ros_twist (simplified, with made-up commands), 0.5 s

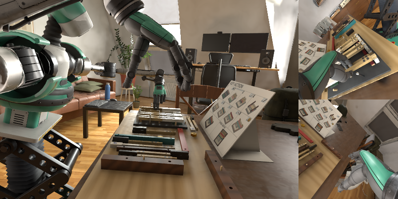R 418 -384 304, 1 0 -100, 100 -1 1, 96, tips 15 -12 123, 21 106 124, 4 106 125, -13 107 122, -28 104 102. L 556 364 69, 0 -5 -100, 14 99 -5, 8, tips 15 -35 124, 24 -58 126, 6 -59 125, -10 -42 56, -22 -42 51. Base. Camera 350 -788 352, 14 97 -20, 99 -13 5

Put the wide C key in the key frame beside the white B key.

right_twist: {linear: {x: 0.000, y: 0.000, z: 0.000}, angular: {x: 0.00, y: 0.00, z: 0.00}}
right_gripper: {position: 0.096}
right_thumb: {thumb_x: 0.000, thumb_y: 0.000, thumb_z: 0.000}
right_index: {index_x: 0.000, index_y: 0.000, index_z: 0.000}
right_middle: {middle_x: 0.000, middle_y: 0.000, middle_z: 0.000}
right_ring: {ring_x: 0.000, ring_y: 0.000, ring_z: 0.000}
right_little: {little_x: 0.000, little_y: 0.000, little_z: 0.000}
left_twist: {linear: {x: 0.000, y: 0.000, z: 0.000}, angular: {x: 0.00, y: 0.00, z: 0.00}}
left_gripper: {position: 0.012}
left_thumb: {thumb_x: -0.002, thumb_y: 0.021, thumb_z: 0.006}
left_index: {index_x: 0.002, index_y: -0.016, index_z: 0.004}
left_middle: {middle_x: 0.001, middle_y: -0.012, middle_z: 0.004}
left_ring: {ring_x: 0.000, ring_y: 0.000, ring_z: 0.000}
left_little: {little_x: 0.000, little_y: 0.000, little_z: 0.000}
cmd_vel: {linear: {x: 0.000, y: 0.000}, angular: {z: 0.000}}
